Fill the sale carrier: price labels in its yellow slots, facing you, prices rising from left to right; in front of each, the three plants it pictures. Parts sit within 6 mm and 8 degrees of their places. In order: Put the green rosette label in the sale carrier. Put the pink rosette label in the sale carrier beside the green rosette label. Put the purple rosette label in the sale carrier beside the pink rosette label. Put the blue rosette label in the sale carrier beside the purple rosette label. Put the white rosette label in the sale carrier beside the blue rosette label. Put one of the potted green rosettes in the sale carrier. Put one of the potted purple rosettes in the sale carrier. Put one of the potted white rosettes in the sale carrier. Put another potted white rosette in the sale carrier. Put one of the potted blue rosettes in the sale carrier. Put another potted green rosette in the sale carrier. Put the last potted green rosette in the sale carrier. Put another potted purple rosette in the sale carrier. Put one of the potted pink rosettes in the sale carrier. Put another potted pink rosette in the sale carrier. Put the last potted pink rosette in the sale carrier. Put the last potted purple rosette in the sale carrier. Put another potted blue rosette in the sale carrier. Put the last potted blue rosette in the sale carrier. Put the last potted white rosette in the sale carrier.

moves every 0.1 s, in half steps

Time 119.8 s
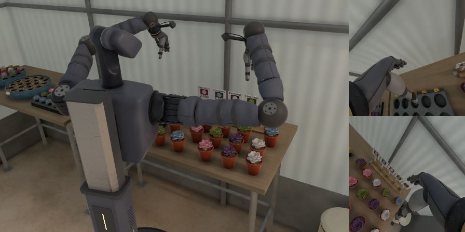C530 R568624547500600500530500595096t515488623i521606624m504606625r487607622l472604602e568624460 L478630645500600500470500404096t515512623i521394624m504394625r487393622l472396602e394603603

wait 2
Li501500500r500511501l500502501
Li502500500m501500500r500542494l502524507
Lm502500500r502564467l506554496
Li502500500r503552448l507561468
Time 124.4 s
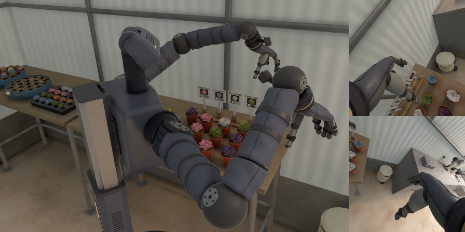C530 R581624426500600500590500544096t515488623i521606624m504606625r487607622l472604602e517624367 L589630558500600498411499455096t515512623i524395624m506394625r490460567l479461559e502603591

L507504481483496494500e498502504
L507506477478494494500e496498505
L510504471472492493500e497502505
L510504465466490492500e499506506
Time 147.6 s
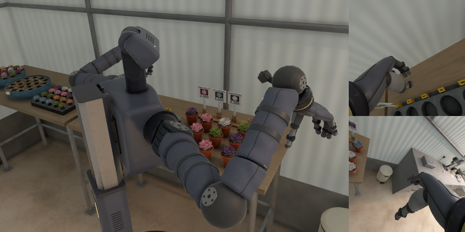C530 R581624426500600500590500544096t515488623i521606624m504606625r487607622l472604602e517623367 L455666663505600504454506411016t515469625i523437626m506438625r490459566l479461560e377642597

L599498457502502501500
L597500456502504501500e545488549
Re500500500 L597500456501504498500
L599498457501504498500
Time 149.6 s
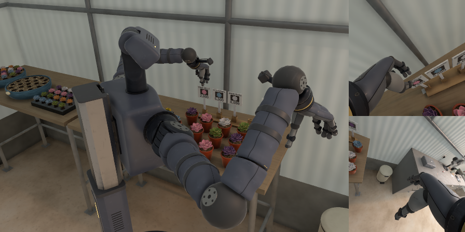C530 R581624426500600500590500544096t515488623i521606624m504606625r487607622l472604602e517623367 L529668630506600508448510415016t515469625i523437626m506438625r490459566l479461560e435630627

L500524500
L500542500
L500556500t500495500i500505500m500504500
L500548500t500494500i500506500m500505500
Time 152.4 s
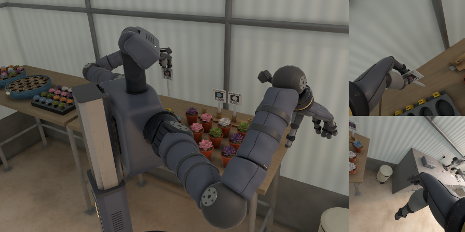C530 R581624426500600500590500544096t515488623i521606624m504606625r487607622l472604602e517623367 L479658649504600507447508416000t515459624i524447626m506446625r490458556l478459552e389639609

L412500553
L413500551e463522462
Re502502501 L411500550e467522462
L411500550499500502500e472518466
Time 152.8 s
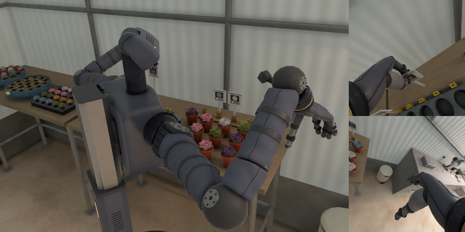C530 R581624426500600500590500544096t515488623i521606624m504606625r487607622l472604602e518624367 L459658660504600507447508416000t515459624i524447626m506446625r490458556l478459552e379644600

L409502545e478510472
L406506541e480512472
L406510534499498502500e479514470
L406516528e480516468
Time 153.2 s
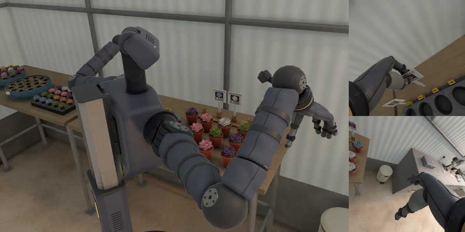C530 R581624426500600500590500544096t515488623i521606624m504606625r487607622l472604602e518624367 L438660670503600505447506415000t515459624i524447626m506446625r490458556l478459552e374647593

L416532521
L432544516
L460542509
L488532503
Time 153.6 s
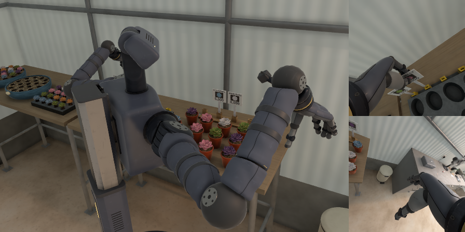C530 R580624426500600500590500544096t515488623i521606624m504606625r487607622l472604602e517624367 L423668673503600505447506415000t515459624i524447626m506446625r490458556l478459552e371650587

L500518500
hold
hold
hold
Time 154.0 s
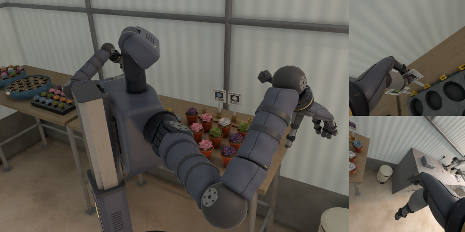C530 R581624426500600500590500544096t515488623i521606624m504606625r487607622l472604602e517624367 L423670673503600506448506415000t515459624i524447626m506446625r490458556l478459552e370650586

L504502497500496500500
L506504496500492500500
L504506497500492500500
L501508498500494500500
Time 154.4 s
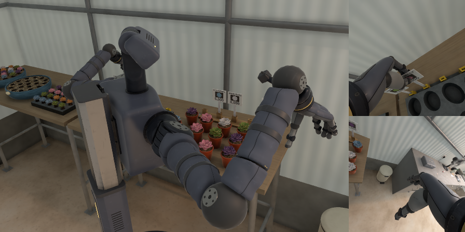C530 R581624426500600500590500544096t515488623i521606624m504606625r487607622l472604602e517624367 L424671673502600506452506413000t515459624i524447626m506446625r490458556l478459552e370650586

L500510500
L500510500
L500510500
L500510500
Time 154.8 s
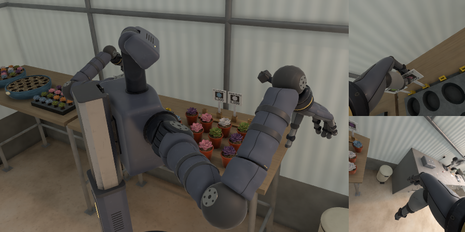C530 R581624426500600500590500544096t515488623i521606624m504606625r487607622l472604602e517624367 L424674673502600506452506412000t515459624i524447626m506446625r490458556l478459552e370651585

L500506500
L501502498
hold
L500500500
hold
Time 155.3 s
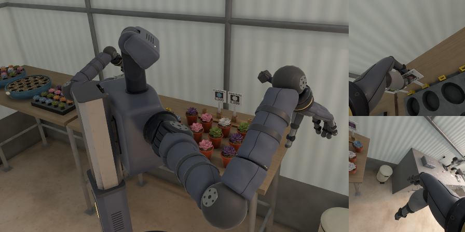C530 R581624426500600500590500544096t515488623i521606624m504606625r487607622l472604602e517624367 L424674673502600506452506412000t515459624i524447626m506446625r490458556l478459552e370651585

L499506502e502506501
L499514502497500501500e505508504
L500524504496500500500t503484494r500499499
L501530507496500500500
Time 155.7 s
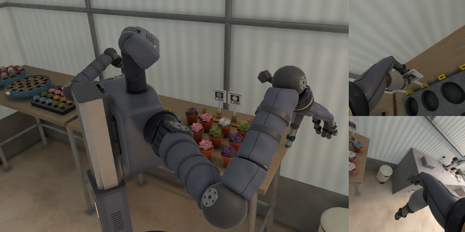C530 R581624426500600500590500544096t515488623i521606624m504606625r487607622l472604602e517624367 L424678673502600503452504412000t515459624i524447626m506446625r490458556l478459551e370652585

L499526506496500500500
L499516502t502488496i498507497m500506497
Lt501496499i499502499m500502499
Lt500501500i500499500m500499500
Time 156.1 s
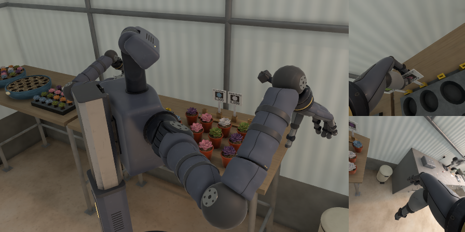C530 R581624426500600500590500544096t515488623i521606624m504606625r487607622l472604602e517624367 L424681674502600502452503412000t515460625i523446626m507445625r490457556l478458551e371652586

Lt500502500i500498500m500498500
Lt500503500i500497500m500496500
Lt500504500i500496500m500496500
Lt500507500i500492500m500493500r500502504l500501502
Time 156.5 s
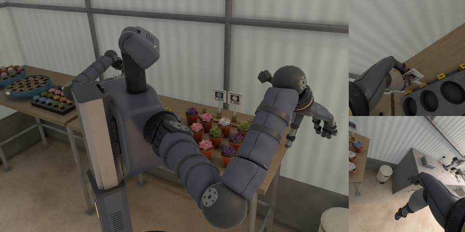C530 R581624426500600500590500544096t515488623i521606624m504606625r487607622l472604602e517624367 L424681674502600502452503412007t515464625i524443626m506441625r490457556l478459551e371652586

Lm500496500r500501503l501502506
Li500496500r500502507
Lr500501504l500501502
Ll500500502
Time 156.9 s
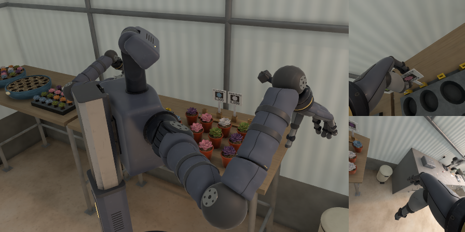C530 R581624426500600500590500544096t515488623i521606624m504606625r487607622l472604602e517624367 L424681674502600502452503412016t515469625i524437626m507438625r490460562l478461557e371652586

L500498500r500500502l500500502
L500484500r500500502
L503466499r500500502
L512442495r500500502l501500501
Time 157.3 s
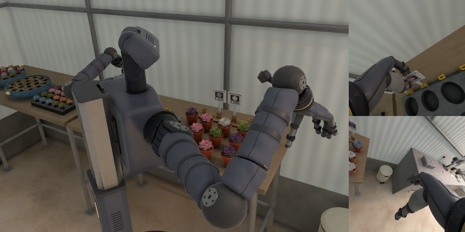C530 R581624426500600500590500544096t515488623i521606624m504606625r487607622l472604602e517624367 L424676674502600502452503412016t515469625i524437626m507438625r490460564l478461559e371651586

L526426488r500500502e508484520
L556444472e510488520
L585472457e512488521
L597490452500500500500e514490522
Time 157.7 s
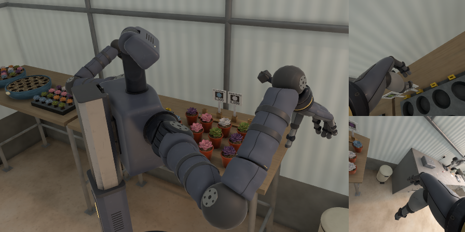C530 R581624426500600500590500544096t515488623i521606624m504606625r487607622l472604602e517624367 L438666666502600502452503412016t515469625i524437626m507438625r490460566l479461559e373648591

L600498451e515490525
L599500453501502498500e524486534
L599500453e526488537
L598500450
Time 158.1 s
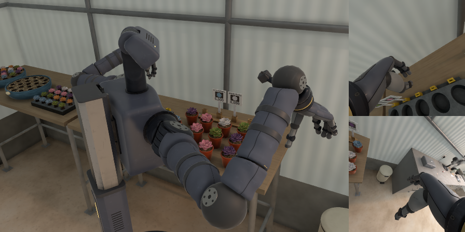C530 R581624426500600500590500544096t515488623i521606624m504606625r487607622l472604602e517624367 L461666655503600503452504413016t515469625i524437626m507438625r490460566l479461559e378645598

L598500450
L597502452501500498500
L599500453
L600500451501502498500
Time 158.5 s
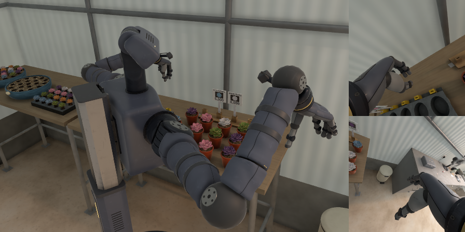C530 R581624426500600500590500544096t515488623i521606624m504606625r487607622l472604602e517623367 L482666644503600504451505413016t515469625i524437626m507438625r490460566l479461559e389639609

L600500451
L597500452
L597500452502502501500
L598498450503502499500
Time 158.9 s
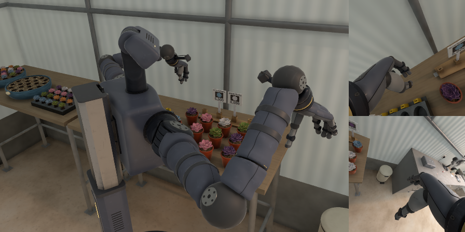C530 R581624426500600500590500544096t515488623i521606624m504606625r487607622l472604602e517623367 L504666633503600505450506413016t515469625i524437626m507438625r490460566l479461559e408633621

L600498451
L599500453e610472525
L598500450
L598498450503502499500
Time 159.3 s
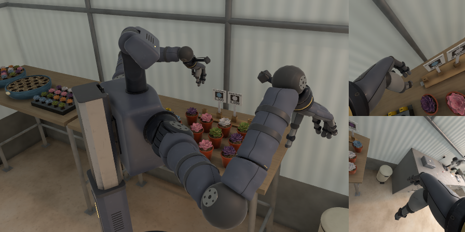C530 R581624426500600500590500544096t515488623i521606624m504606625r487607622l472604602e517624367 L527666622504600505450506414016t515469625i524437626m507438625r490460566l479461559e433627627

L598500450
L597500452
L597500452501502498500e607484481
L597498452e604484473
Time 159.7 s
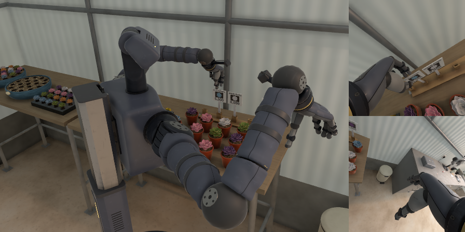C530 R581624426500600500590500544096t515488623i521606624m504606625r487607622l472604602e517624367 L549666611504600506449507414016t515469625i524437626m507438625r490460566l479461559e458624625

L597498452e601488467
L598500450501500498500e601490458
L598500450
L598500450503502499500
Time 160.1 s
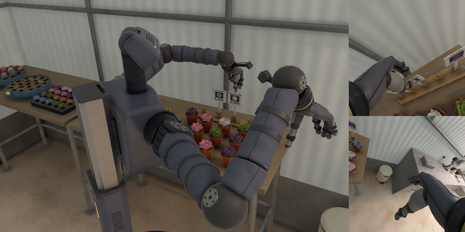C530 R581624426500600500590500544096t515488623i521606624m504606625r487607622l472604602e518624367 L571666600504600507449508414016t515469625i524437626m507438625r490460566l479461559e481621615

L597500452
L597500452
L597500452
L592502454502502496500e572502422
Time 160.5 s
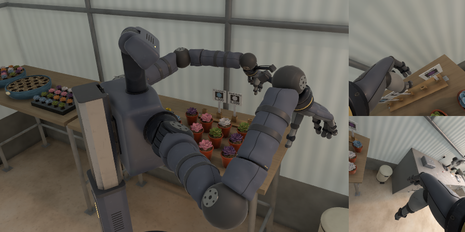C530 R581624426500600500590500544096t515488623i521606624m504606625r487607622l472604602e518624367 L592666589504600507448508415016t515469625i524437626m507438625r490460566l479461559e501622600

L585506459e564502420
L561508472
L532512484
L512508497
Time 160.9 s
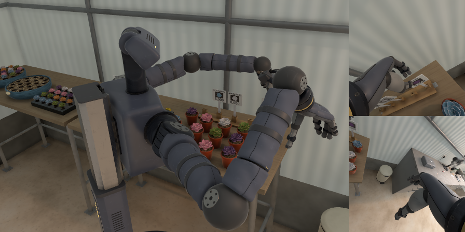C530 R581624426500600500590500544096t515488623i521606624m504606625r487607622l472604602e518624367 L604668583505600508448509415016t515469625i524437626m507438625r490460566l479461559e511624586

hold
hold
hold
L500512500502500501500
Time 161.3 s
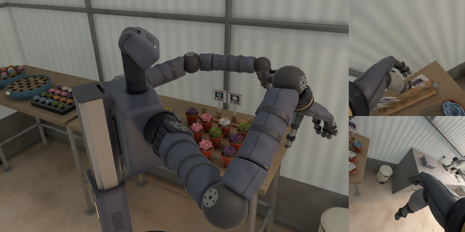C530 R581624426500600500590500544096t515488623i521606624m504606625r487607622l472604602e518624367 L604668584506600508448510415016t515469625i524437626m507438625r490460566l479461559e511624586

L500526500
L500544500500502500500
L501554503t500495499i500506499m500504500
L499548502t500494499m500505500
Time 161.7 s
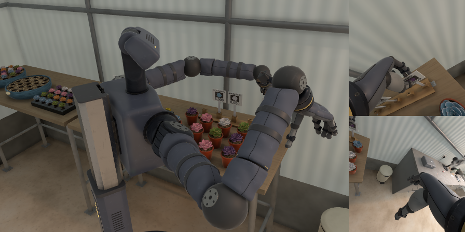C530 R581624426500600500590500544096t515488623i521606624m504606625r487607622l472604602e518624367 L604679584505600508447510416012t515467624i524440625m507440625r490460566l479461559e512629586

L500530500t500494500i500506500m500505500
L500512500i500504500m500505500
Lt500497500i500505500m500505500
Lt500495500i500506500m500505500
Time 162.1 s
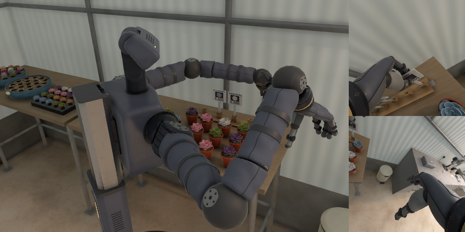C530 R581624426500600500590500544096t515488623i521606624m504606625r487607622l472604602e518624367 L604681584505599509447510416002t515462625i524446626m507446625r490460566l479461559e512631586

Lt500495500m500505500
Lt501494498i499502499m500502499r500500499
Lt502488495i498504497m499504497r500500497l500500498
L500500500t502483493i498506496m499506495
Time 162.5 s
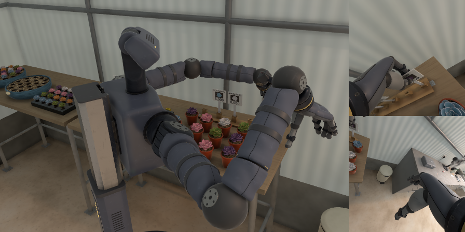C530 R581624426500600500590500544096t515488623i521606624m504606625r487607622l472604602e518624367 L604681584505600508447510416000t515460624i523447625m506447625r490460564l479461558e512631586

L500486500t502485494r500500497l501500497
L500468500t502485495i498509497m499508497r500500497
L498444499m499508497l501499498e502466496
L492426498r500500497l500500498
